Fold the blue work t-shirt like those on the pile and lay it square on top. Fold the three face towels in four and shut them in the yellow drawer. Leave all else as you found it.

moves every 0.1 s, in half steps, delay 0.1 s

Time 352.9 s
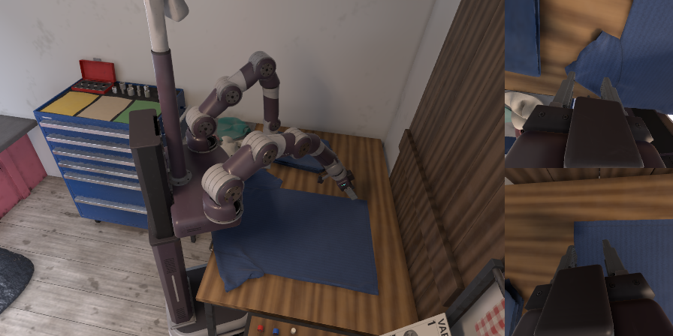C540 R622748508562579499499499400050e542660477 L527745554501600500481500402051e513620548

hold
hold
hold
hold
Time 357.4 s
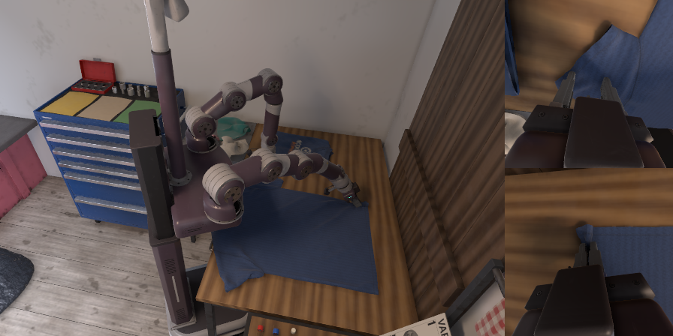C540 R632765507562578499499500400007e547683476 L526765555500600500481500402051e521638552

R496506488
R496506488
hold
R496506491
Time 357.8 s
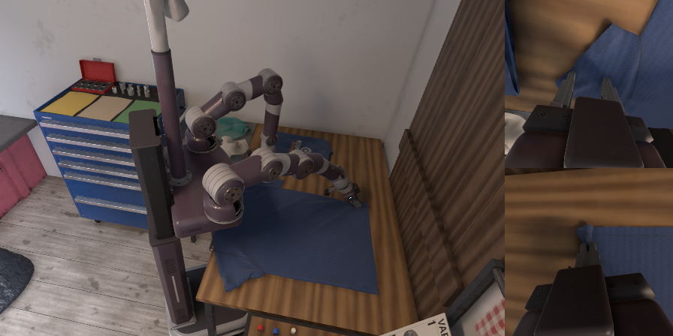C540 R632765506562578499499500400003e547682475 L526765555500600500481500402051e521638552

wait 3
R496504495
L499500498
L499502498
L499504498
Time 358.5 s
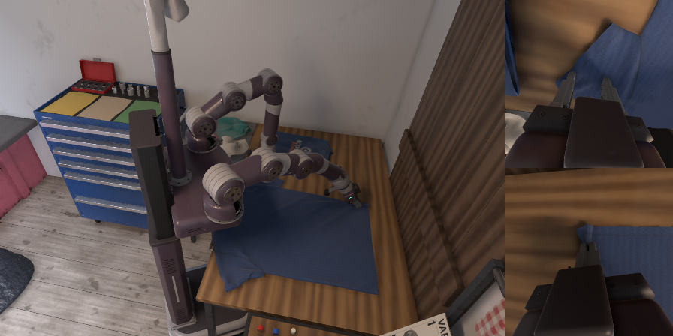C540 R632765506562579499499500400003e547682475 L526765555500600500481500402051e521639552

L499504498
L499502498
L499502498500500500497
L500502497
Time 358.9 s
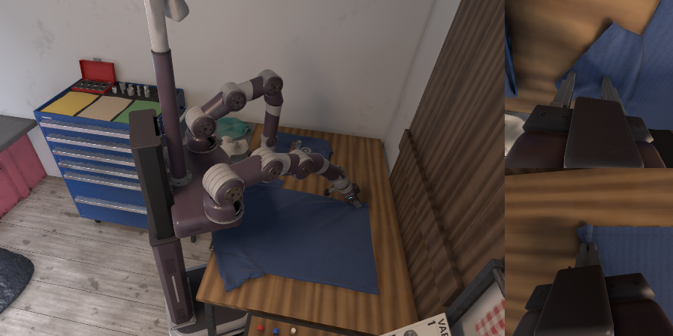C540 R632765506562579499499500400003e547682475 L526767555500600500481500402051e521640552

L500502497500500500494
L498504494
L497502492502500499493
L496502491
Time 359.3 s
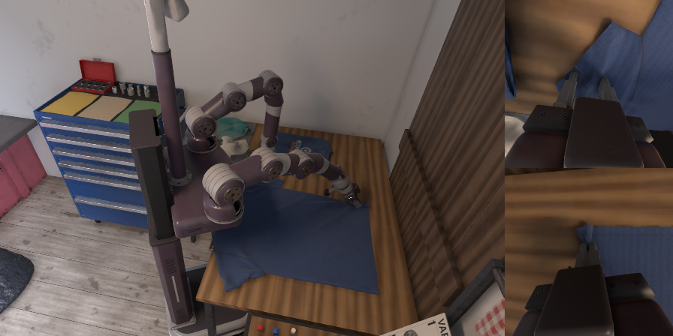C540 R632765506562578499499500400003e547682475 L526767554500600500481500402044e522640552

L496502491500500500494
L496502491
L499502491498500501494
L499502491
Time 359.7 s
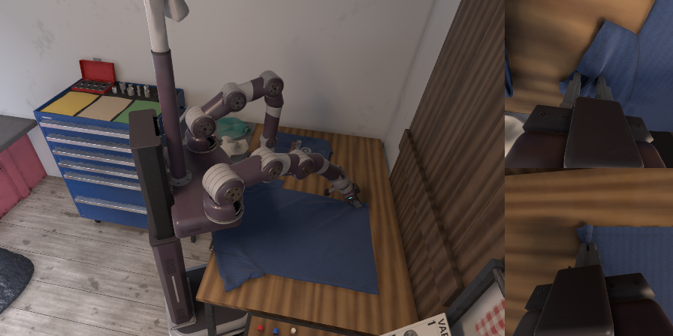C540 R632765506562578499499500400003e547682475 L526767553501600501481501402031e522640551

L497504492500500500493
L496502491
L496502491498500501493
L496504491
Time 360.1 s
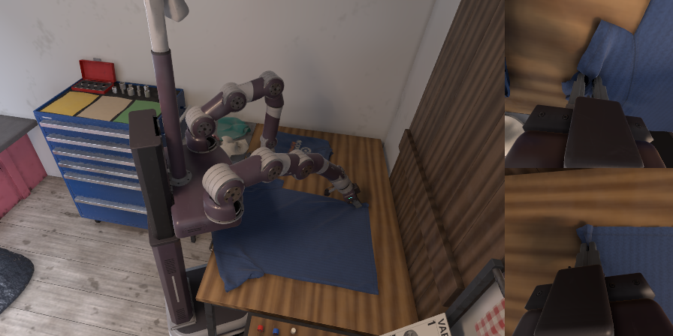C540 R632765506562578499499500400003e547682475 L526767552500600500481500402019e523640550

L496504491500500500496
L496502491
L496502491
L496504491
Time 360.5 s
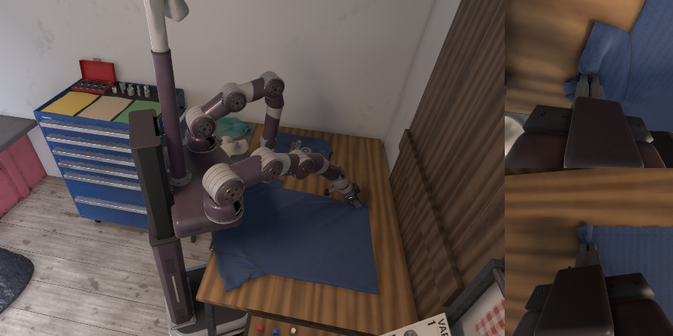C540 R632765506562578499499500400003e547682475 L526767550501600500481500402008e523640549

L496504491
hold
L498502497
hold
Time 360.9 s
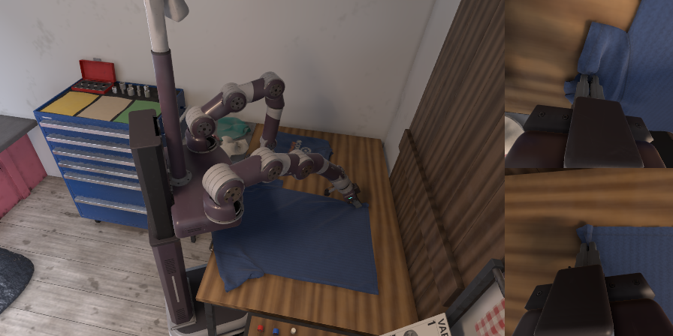C540 R632765506562578499499500400003e547682475 L525767549500600500481500402008e523640548

hold
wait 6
R496502495 L498498497
R495498494 L496490495
R497492492501502502500 L496476491500500503495
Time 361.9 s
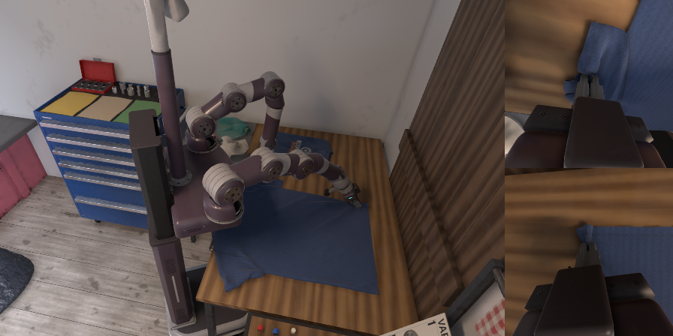C540 R632765506562579499499500400003e547682475 L525767549500600500481500402007e523640548

R497484492 L495464486
R496474491500502500500 L494454478501502504500
R495472486500504500500 L492448471500502507500
R495474484501504502500 L490450463500500507500
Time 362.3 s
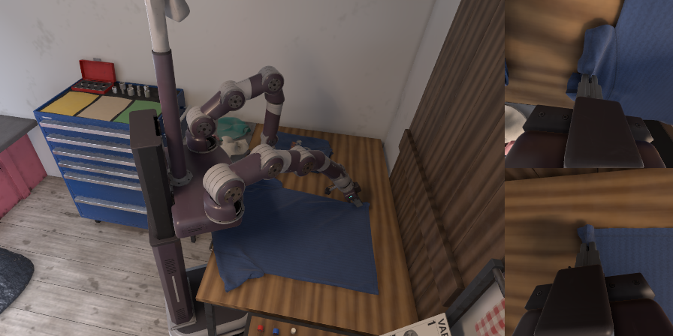C540 R632761504561579498497500400003e547677475 L524758545498600500481499402004e521633544

R494476482501506502500 L489456454501500509500
R495480479500506500500 L488462447503500510500
R495482476502506499500 L487468445503500510500
R494484475502508499500 L482474441501500512500
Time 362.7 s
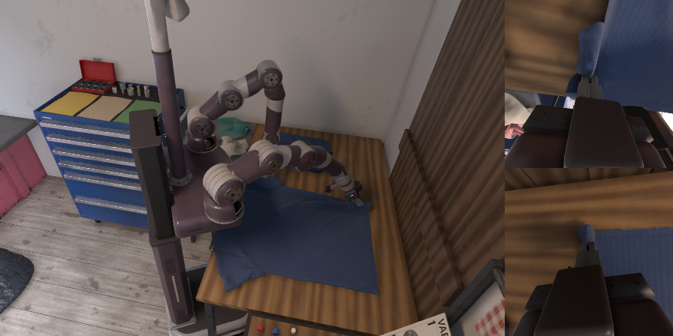C540 R631757500561579497493501400003e547671473 L523749535492600500481499402004e518623534

R494486478501508502500 L482480439501500512500
R494488478501506502500 L485484439500500510500
R494492475502506499500 L486488436498500511500
R494496475502508499500 L485494435498500511500
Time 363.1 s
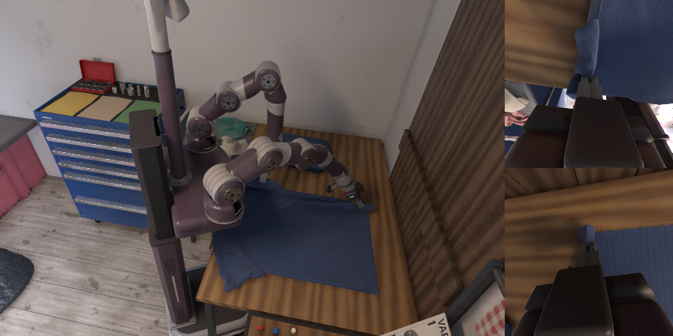C540 R630754495561579495488503401003e547667471 L520745522484599501481498402004e517620522

R495498476500508500500 L483500436499500508500
R495498476500508500500 L486504436498500507500
R494500478502508499500 L486508436498500507500
R494502478502506499500 L485512439499500506500
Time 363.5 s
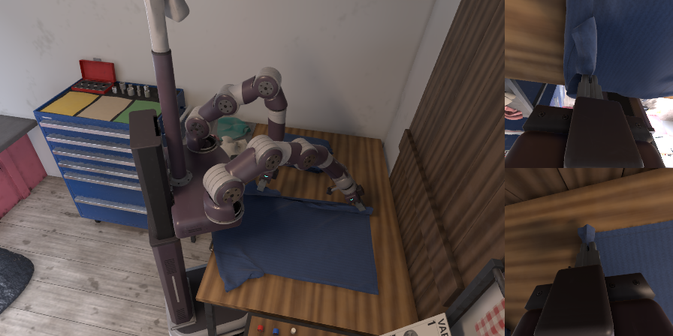C540 R629754490561579492482503402003e547665469 L517745507478597501481496402004e516620510

R494504478502506499500 L485518439
R494510478501506502500 L485526442
R495514479501506502500 L488534447
R495518484500506500500 L490542455
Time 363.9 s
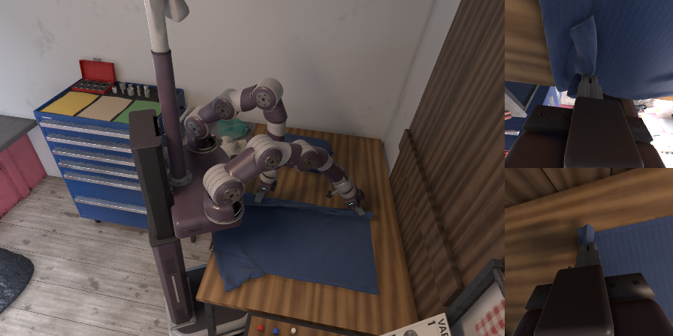C540 R628756485560579490478505403003e546665467 L514750494476597501481497402004e516625499

R495520489500506497500 L490548465
R495518494 L494544478
R496516495 L497538485
R498510497 L497528492
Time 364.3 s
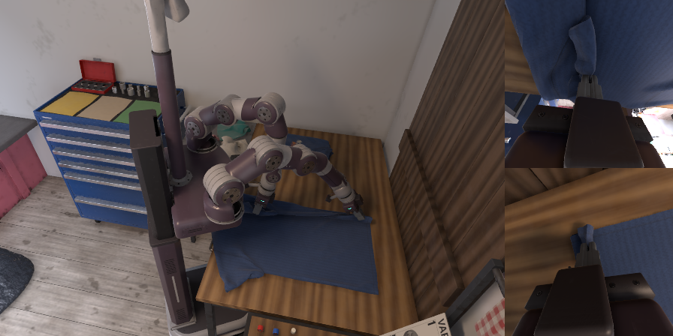C540 R628761482560579488475505403003e546669466 L513760487475597501481496402004e518634491

R497506500 L498516497
L499508498
L497502500
hold
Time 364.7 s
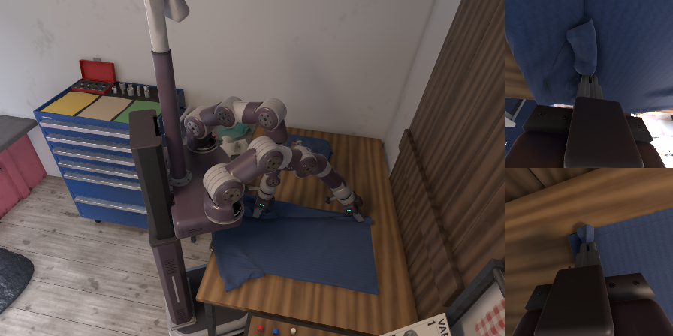C540 R628762482560579489475505403003e546671466 L513763486476597500481496402004e519638489

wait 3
R498498501500502500500
R498498504
hold
hold
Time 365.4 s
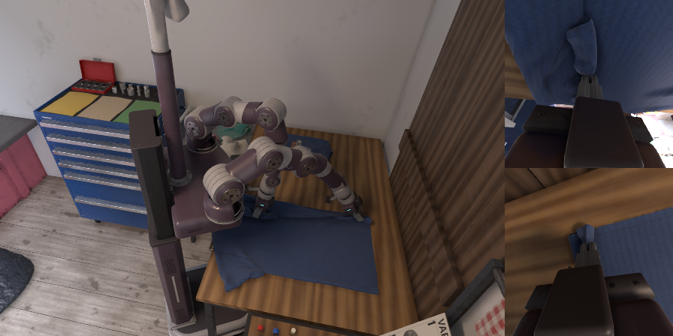C540 R628762483560579488474505404003e546671466 L512763486476597500481496402004e519638489

hold
R499498498500500500522 L498498501500500500522
hold
hold
hold
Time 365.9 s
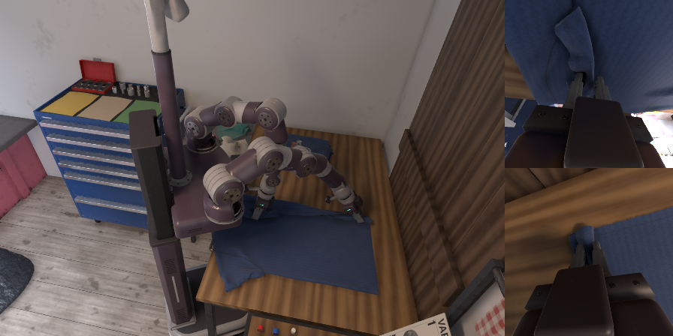C540 R628762483560579488474505404026e546671466 L512763486476597501481496402026e519638489

hold
hold
R496490501 L497492500
R494482502 L498484501
R491470504 L500474503500498500500
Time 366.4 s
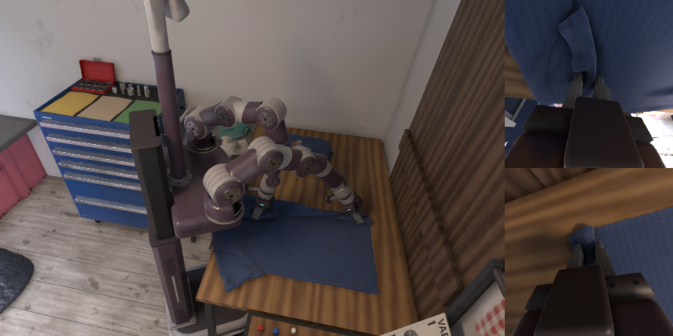C540 R628762483560579488474505404025e546670466 L512763486476597500481496402026e519638489

R488462504500498500500 L499466506
R488464507 L501464512
R491472509497496500500 L503470520
R496482515496494501500 L504478539
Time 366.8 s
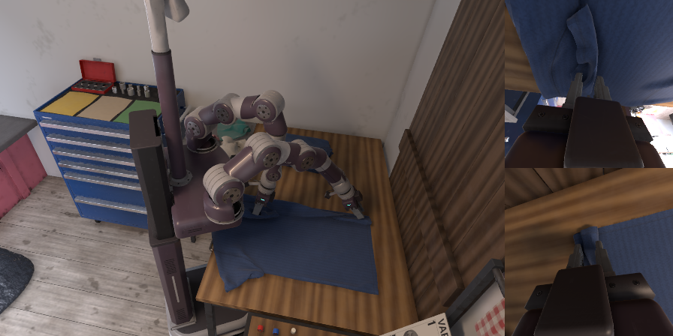C540 R626755484560579489475505403025e544664466 L513756488476597500482496402026e517631492

R501488522494494502500 L507484554
R503492525494494502500 L507490557
R505494524496494501500 L506494552
R503494515 L501496539
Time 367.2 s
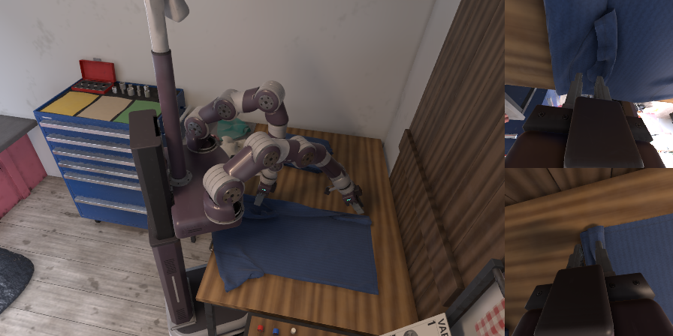C540 R626752488560579489480501402025e545662469 L515752498476597500482495402026e519628501

R501496509 L499498523
L500500510
hold
hold
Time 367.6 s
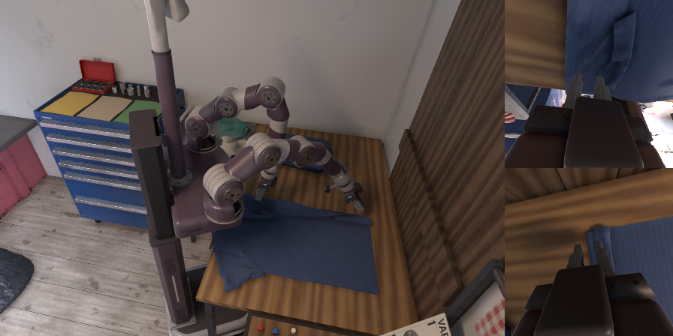C540 R627752490560579489481500402025e545663470 L515752504476597500482495402026e520627506

L497498500
L497498500500500500497
R503498500 L496502501498502501497
R510500503500500500492 L494504502497504500495
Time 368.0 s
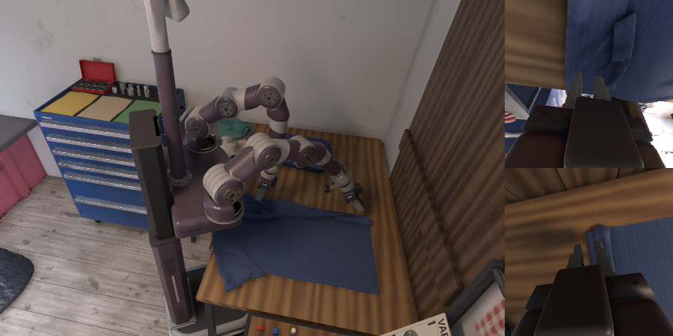C540 R627752490560579489481500402025e545663470 L515752504476597500482496402023e520627506

R519504506 L490508503494506499500
R525506507499500498489 L487512502490508500491
R529512506 L485520503487512499500
R531518505500498500494 L485524503486516501493
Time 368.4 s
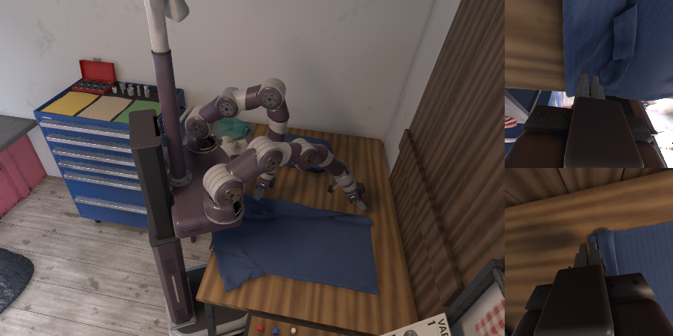C540 R631753491560579488481500402006e547667471 L514754504475597497477491403007e521629507

R521524502 L489528498486514501500
R509528496 L494530495487510499500
R500528490500500497500 L493526490492508499500
R495522484 L494520485496506498500
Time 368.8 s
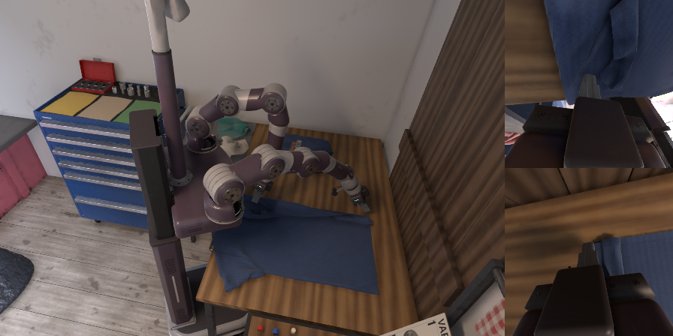C540 R636759492560579488482499402000e550676470 L512761504475596489468481407000e523636511

R492514476 L494512475494508495500
R492504471 L492504466491510491500
R489498468 L488500459489512491500
R490498465 L487498455489512491500
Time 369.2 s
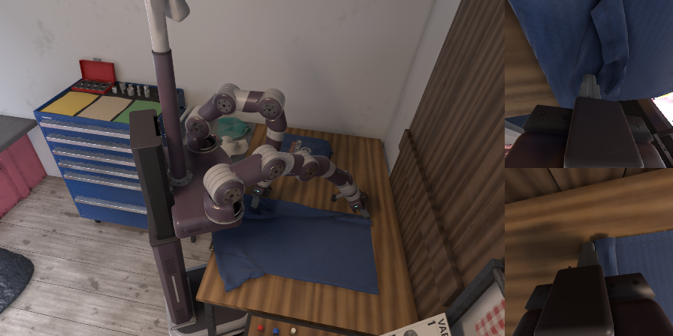C540 R636762487561579488482500402000e549677468 L511764499477596486462478410000e520639507

R491498464 L487498452490512493500
R492500461 L489498454490510493500
R491500460 L490498455492506496500
R489500461 L489498458
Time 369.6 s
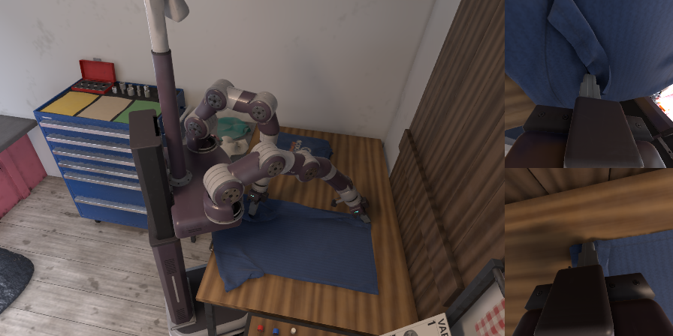C540 R634763479561579489482500402000e549674464 L508764488482596481452474416000e512639502

R488500459 L491500460
R489498458 L491500460
R490498455 L489500458
R490498455 L489498454
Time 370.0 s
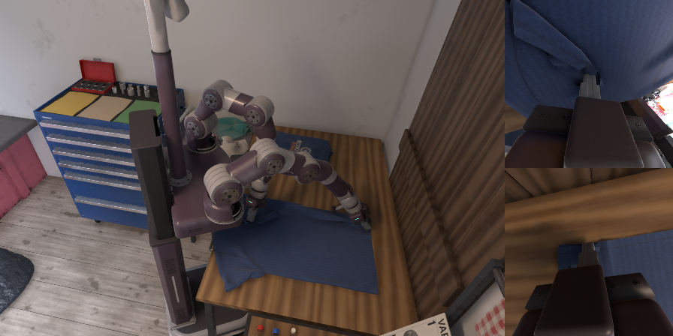C540 R632763470561579489482500402000e548672458 L506764479482596480451473417000e509640495

R490498455 L490498453
R491498457 L491498457
R491496467 L496498471
R490492480 L502494486
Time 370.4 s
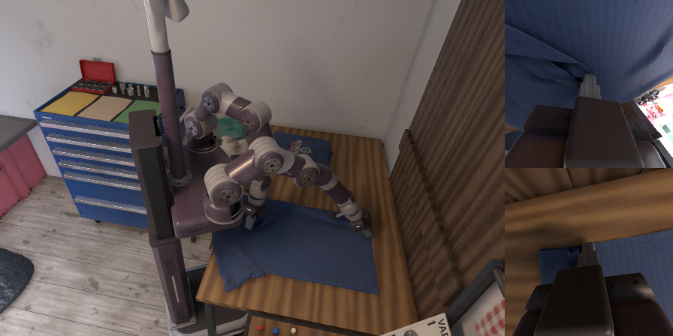C540 R631763460561579489482500402000e547670452 L505764469482596480451473417000e506640487

R490480490 L507482500
R489466495 L511472509
R489462498 L512468516
R488466501 L510472517
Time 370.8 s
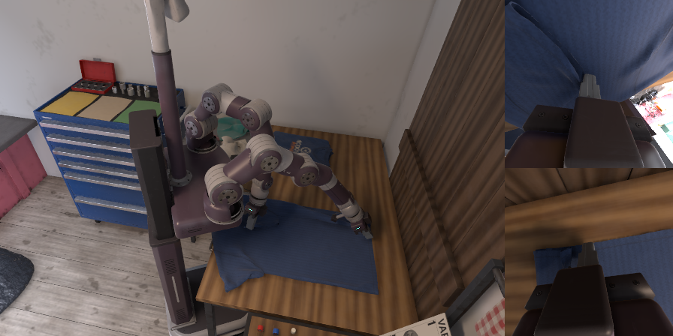C540 R629759457561579489482500402000e545666450 L507761468482596479451473417000e507637487

R491476501 L508480514
R494484502 L504488509
L502494506
R498494501
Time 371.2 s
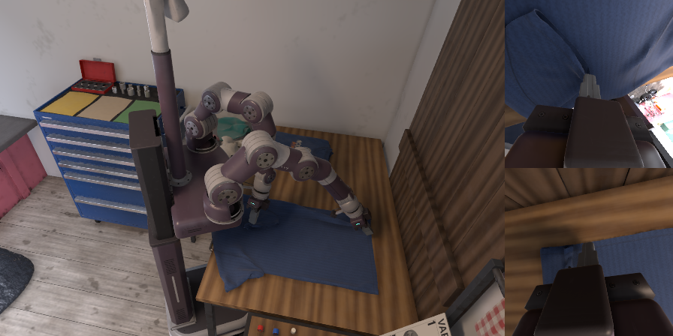C540 R627754457561579489482500402000e543661450 L509756471482596479451473417000e508633490

hold
hold
hold
hold
R495498504 L501498502
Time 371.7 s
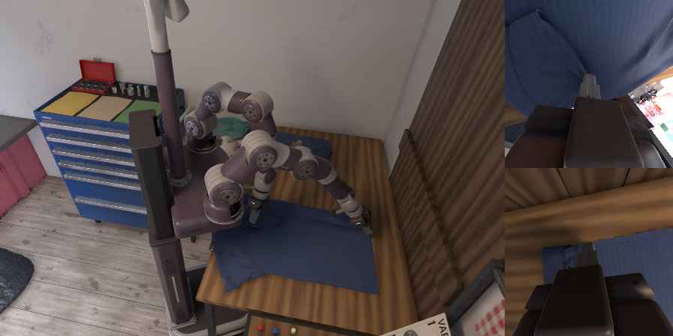C540 R627753457561579489482500402000e543660450 L509756471482596479451473417000e508633490

R491496509501500502500 L505496504502498499500
R486492518 L510494510
R482490526500500503500 L515492514502498499500
R476490535501502504500 L523492518503496498500
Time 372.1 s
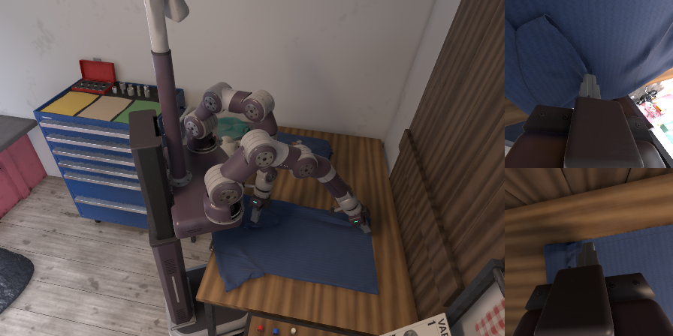C540 R625753459560579489482500402000e543659451 L511755472482596480452474416000e509632491

R472490540501502504500 L528490524505494496500
R472494543501500504500 L528490529505494496500
R473496542501500504500 L528490529505494496500
R475496540502500506500 L525490531505494496500
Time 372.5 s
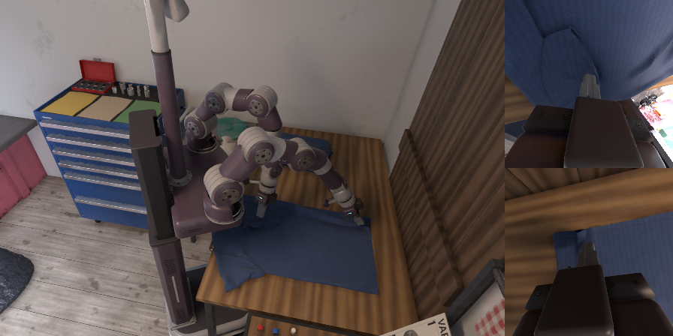C540 R620751468557581489481500402000e541656456 L517753478485597482455477414000e511630494

R475498543502500506500 L522488534505494496500
R477502546501500504500 L523488538505494496500
R478506548499500506500 L522488541506494498500
R480508551502500506500 L521488542506494498500
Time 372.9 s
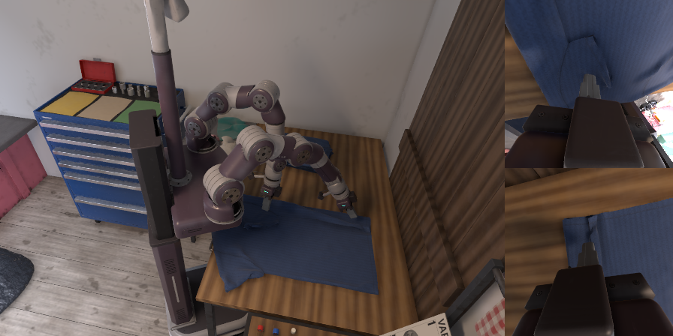C540 R615752478554584489481500402000e540655461 L523751486488598485459481411000e514627499

R482512550502500506500 L519490543505492496500
R482514543502500506500e510504530 L520490545505492496500e503496518
R484516532501500504500 L519490546506494498500
R487520519 L519492546508492497500
